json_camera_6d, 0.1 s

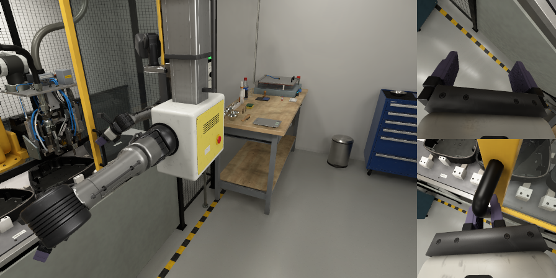R -551 13 1292, -80 56 20, -6 -41 91, 16. L -551 363 871, -54 79 30, -10 -41 91, 94. Base. Camera 837, -1 -91 -41
{"right": {"position": [-0.551, 0.013, 1.292], "rotation": [-0.597, -0.718, -0.357, -0.056, -0.407, 0.912], "gripper": 0.016}, "left": {"position": [-0.551, 0.363, 0.871], "rotation": [-0.836, -0.457, -0.303, -0.104, -0.411, 0.906], "gripper": 0.094}, "base": [0.000, 0.000, 0.000]}

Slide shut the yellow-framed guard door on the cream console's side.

{"right": {"position": [-0.551, 0.014, 1.290], "rotation": [-0.597, -0.716, -0.363, -0.067, -0.407, 0.911], "gripper": 0.000}, "left": {"position": [-0.551, 0.363, 0.871], "rotation": [-0.836, -0.457, -0.304, -0.104, -0.411, 0.905], "gripper": 0.094}, "base": [0.000, 0.000, 0.000]}
